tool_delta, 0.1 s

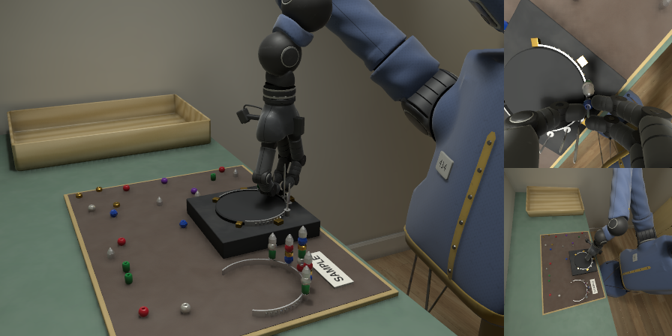R 52 424 943, 1 100 -1, 51 0 86, 2, tips 0 -14 159, 15 14 161, -15 7 158. Base. Camera 1262, 0 37 93, 100 0 0

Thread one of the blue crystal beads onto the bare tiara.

R499500498500500500506t500496500i500503500m500504500 B500500500
